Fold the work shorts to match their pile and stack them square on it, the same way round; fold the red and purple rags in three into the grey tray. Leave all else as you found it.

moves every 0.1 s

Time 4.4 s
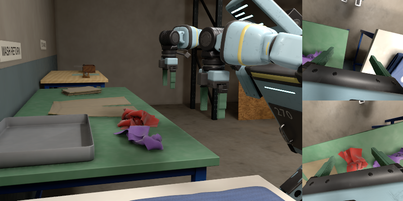C510 R522542587500600500523500403110e580487637 L547549467500600499523499403110e595505408

hold
hold
B500498500
B501497500
B502495500
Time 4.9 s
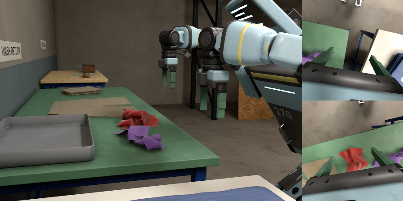C510 R522542587500600500523500403110e580487637 L547549468500600500523499403110e595505409

B502493500
B502492500
B503490500
B504489500
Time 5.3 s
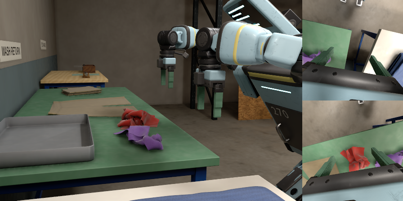C510 R519542591500600500523500403110e578487640 L545549471500600500523500403110e593505412

B504487500
B504485500
B505484500
B505483500
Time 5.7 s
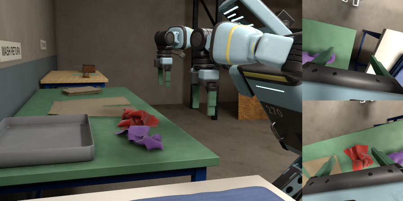C510 R516542597500600500523500403110e575487646 L541549477500600499523499403110e590505417

B505481500
B506479500
B507478500
B507477500
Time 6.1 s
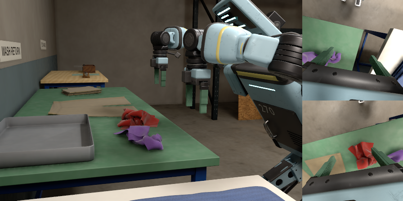C510 R511542605500600500523500403110e570487654 L536549485500600499523499403110e585505425

B507476500
B508474500
B508472500
B508471500
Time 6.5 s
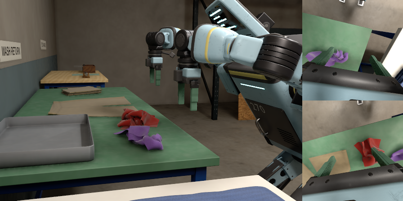C510 R505542615500600500523500403110e565487664 L531549496500600500523499403110e579505435

B509470500
B509470500
B509469500
B510467500
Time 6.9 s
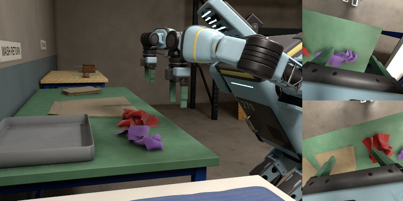C510 R499542627500600500523500403110e558487676 L524549507500600500523500403110e573505447

B510466500
B511465500
B511464500
B511463500
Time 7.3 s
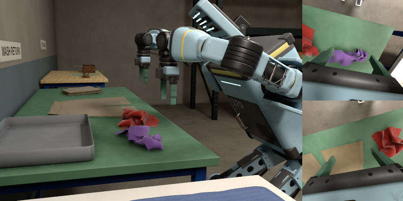C510 R492542639500600500523500403110e550487689 L517549520500600500523499403110e565505461

B511463500
B511462500
B511461500
B512461500
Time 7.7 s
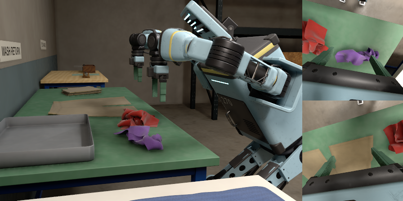C510 R482542656500600500523500403110e542487704 L507549536500600500523499403110e556505476

B512461500
B512460500
B512459501
B512459500
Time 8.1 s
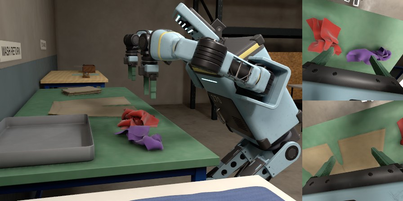C510 R473542671500600500524500403110e533487719 L498549552500600500523499403110e548505491

B512459500
B512458500
B512458500
B513458500
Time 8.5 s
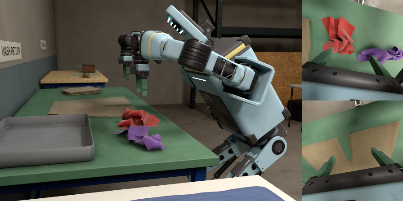C510 R464542688500600500523500403110e524487736 L489549568500600500523499403110e538505507

B513459500
B512459500
B512459500
B512458500
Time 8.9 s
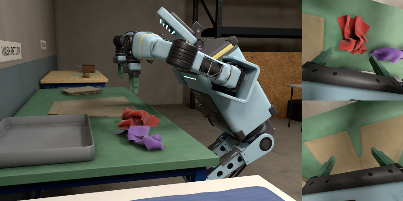C510 R456542702500600500523500403110e514487752 L481549582500600500523499403110e529505523

B512459500
B512459500
B512459500
B512460500
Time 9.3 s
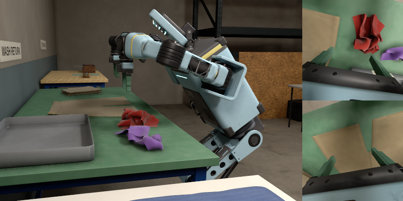C510 R446542720500600500523500403110e505487768 L471549600500600500523499403110e520505540

B512461500
B512461500
B511461500
B511462500
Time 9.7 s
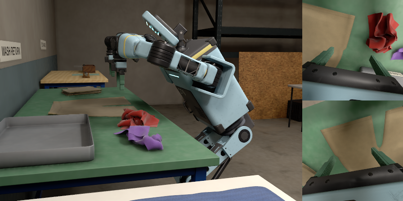C510 R437542735500600500523500403110e496487783 L462549616500600499523499403110e511505555

B511463500
B511464500
B511465501
B510466500
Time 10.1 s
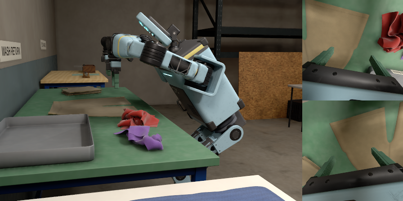C510 R429542749500600500524500403110e488487797 L454549629500600499524499403110e503505569

B510467500
B509468500
B509469500
B509469500
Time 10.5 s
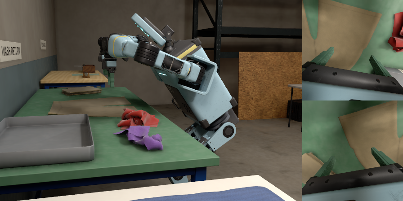C510 R422542761500600500524500403110e481487810 L447549642500600499523499403110e496505582

B509471500
B508472500
B508473500
B508475500
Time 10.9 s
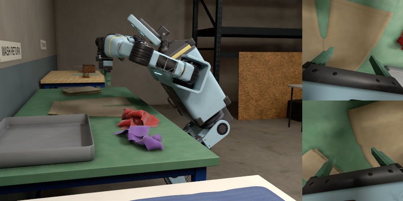C510 R416542772500600500524500403110e475487821 L441549653500600499524499403110e490505593

B507476500
B506477500
B506479500
B506481500
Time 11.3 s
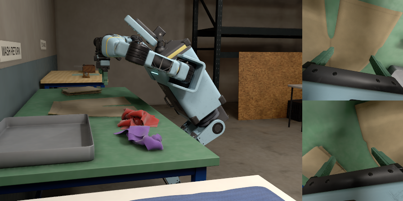C510 R411542780500600500524500403110e470487830 L437549661500600499523499403110e485505602

B506482500
B505483500
B504484500
B504486500
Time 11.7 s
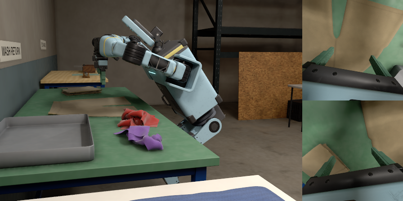C510 R407542787500600500524500403110e466487837 L432549668500600499523499403110e481505608

B504488500
B503490500
B503491500
B502492500
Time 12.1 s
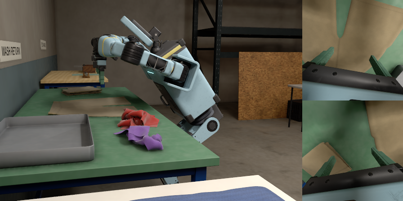C510 R405542791500600500524500403110e463487841 L430549671500600499523499403110e478505612

B502494500
B501496500
hold
B500499500
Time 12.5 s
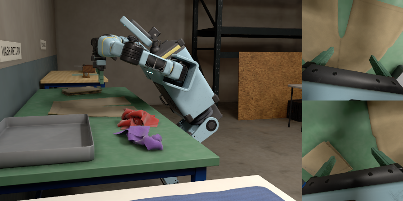C510 R404542793500600500524500403110e462487843 L429549673500600499523499403110e477505614

hold
hold
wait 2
B500500501
B500499509
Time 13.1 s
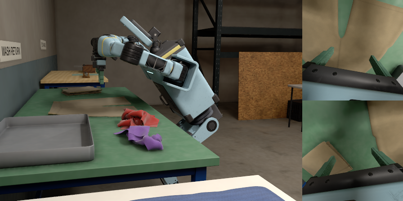C510 R404542793500600500524500403110e462487843 L429549673500600499524499403110e477505614

B501498522
B502497537
B503496551
B503495561
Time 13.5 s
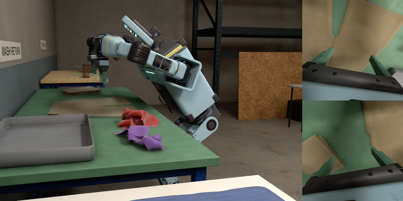C510 R398542779500600500533500406110e451487835 L435549663500600499533499406110e489505609

B503494569
B504494573
B504494574
B504495571
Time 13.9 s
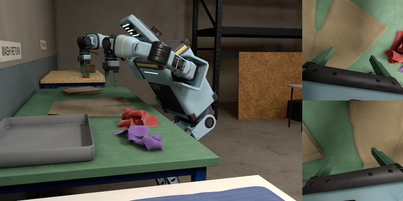C510 R389542749500600500553500415110e429487815 L450549643500600500552500415110e514505602

B503495565
B503496556
B502496545
B502497531
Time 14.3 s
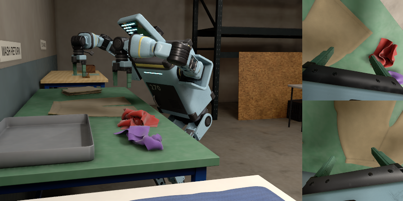C510 R386542724500600500566500425110e415487795 L465549630500600500566500425110e535505600

B501499516
hold
hold
hold
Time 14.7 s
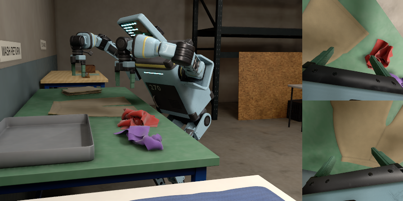C510 R387542720500600500568500427110e413487792 L467549628500600500568500427110e538505600

hold
hold
hold
hold
R499500501
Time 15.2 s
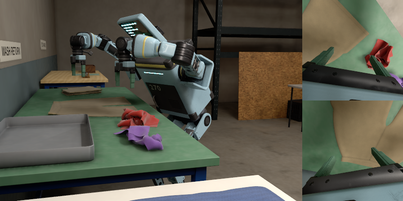C510 R386542720500600500568500427110e413487792 L467549628501600500568499427110e538505600

R497499502499501500500
R495497504498503500500
R493496507496504500500
R491495509495505500500
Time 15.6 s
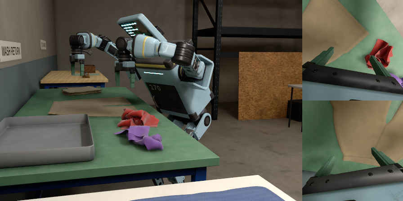C510 R385541721500600497566498425110e413488795 L467549628501600500568499427110e538505600

R489494511494506500500
R487494513494507500500e504506517
R485494515493509500500e505508519
R484494517491510500500e505512522
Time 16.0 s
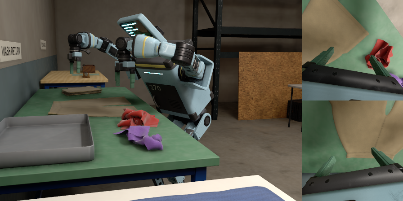C510 R379538727499599487557490419110e414492802 L467549628501600500568499427110e538505600

R483494519490510500500e505516525
R482495520489510499500e504520525
R481497521488511498500e505522525
R481500521487512498500e505525524
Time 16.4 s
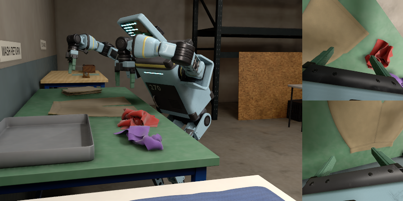C510 R371536735498596471544475414110e416500813 L467549628500600500568500427110e538505600

R481502520486512497500e505531524
R482504519485511496500e504534521
R482507517485511495500e504535518
R483510513484511495500e502540514
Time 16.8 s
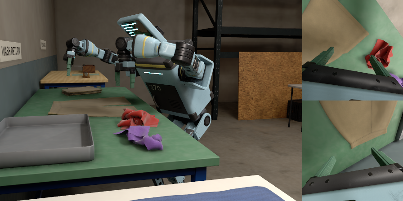C510 R363538744496586449525451416110e418514822 L467549628500600500568499427110e538505600

R484513508483510494500e501543510
R485516503483509493500e499545506
R486517497483508492500e498547499 Le500500500
R487520490483507492500e495548492
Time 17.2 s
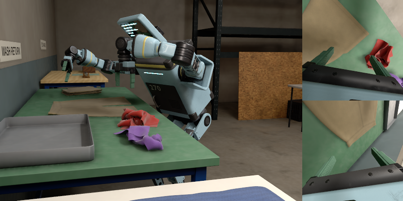C510 R356545744497570429508429430110e418533824 L467549628500600500568499427110e538506600

R488521481483505491500e493546485
R491524472485504490500e492547478
R493525462487502490500e490543471
R496526454490500490500e488537465
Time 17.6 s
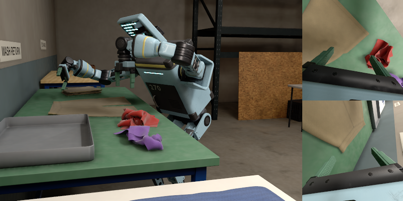C510 R353554734501555417495417445110e414553815 L467549628501600500568499427110e538505601

R500526448494498491500e487530461
R504526443497497492500
R508524440501496493500
R512521437504494495500
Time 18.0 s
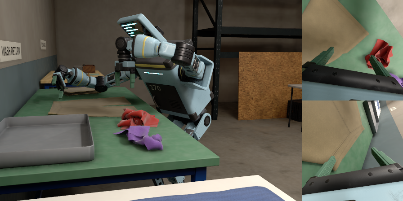C510 R355566706514551415487416448110e408563797 L467549628501600500568499427110e538505600

R516517436506493498500e486501453
R519514437508493500500e488495455
R521510439509493501500e489491454
R523507441510493503500e491488453
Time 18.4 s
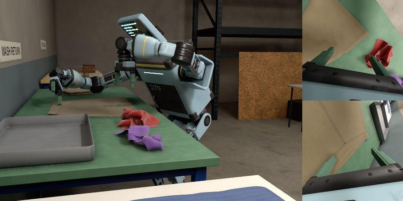C510 R363571679523561424493423437110e403562776 L467549628501600500568499427110e538505601

R524505443511493505500e493484453
R525504447512493507500e496482453
R524503451513494508500e498480453
R523502456514495509500e501477455
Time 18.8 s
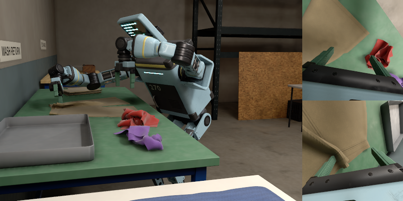C510 R373573657523576439507437423110e401554755 L467549628501600500568499427110e538505600

R522502461514496510500e504477456
R521501465515496512500e508476458
R519501471515497512500e509475459
R515499475514499513500e511476463
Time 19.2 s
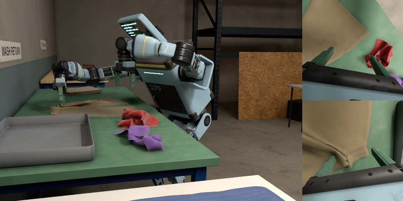C510 R381573644513589457519455413110e403544736 L467549628501600500568499427110e538505601

R512497479514500514500e514477466
R510495483513501514500e515479468
R507493487512501513500e515478472
R505491489510502513500
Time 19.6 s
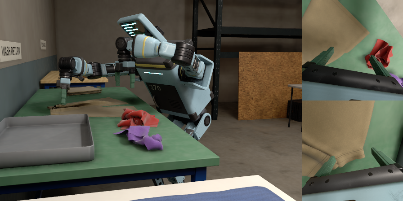C510 R385571637494597475525478406110e410534723 L467549628501600500568499427110e538505601

R503489491508502513500
R503489493507502512500
R501489495506502510500
R501489495505502509500
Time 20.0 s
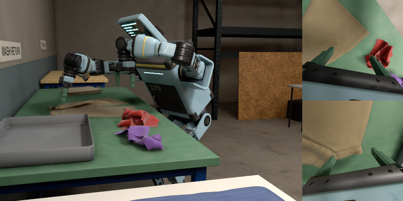C510 R386566633475596488524494403110e415528715 L467549628501600500568499427110e538505601

R501491496504502508500
R500492497503501506500e507489494
R500495499502501504500e504492497
R500496499
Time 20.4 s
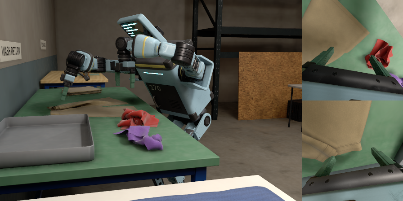C510 R386563632467594492523500403110e418524711 L467549628501600500568499427110e538506600

hold
hold
hold
R497501507501495499494
R495501515502489498489
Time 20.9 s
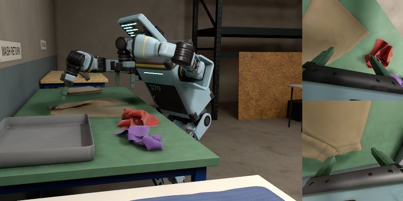C510 R386563632467594492524500403110e418525712 L467549628501600500568499427110e538505600

R492500520502487497500
R492500522502488497494
R491501525502488497500
R490501527502487497494
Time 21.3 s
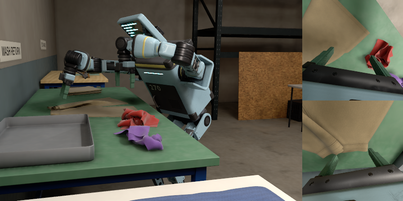C510 R383563641472595489541502409093e409526723 L467549628500600500568499427110e538506600

R489500528502487497500
R489501530502488497494
R489501531502488497500e486502532
R488501532502488497495e487499531
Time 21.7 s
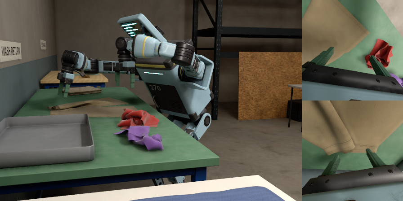C510 R378564655479597487560502420081e402528737 L467549628500600500568500427110e538505600

R488501532502487497500
R488502532502487497494
R489501531502488496500
R489503531502488497492
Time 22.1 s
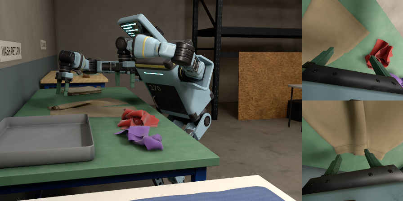C510 R373564669486598486574501432070e398529749 L467549628500600500568499427110e538506600

R488506533503487497500
R486511536504487497492
R486517536505487497500
R487522532504488498496
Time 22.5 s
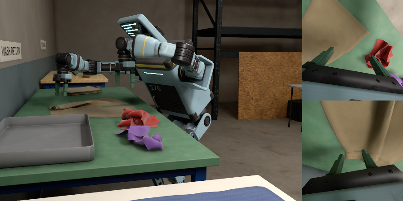C510 R368568682492599488584500446054e396532761 L467549628500600500568499427110e538506600

R492523521503490498500
R496522511503492498500e500505505
R499520503
R500517501
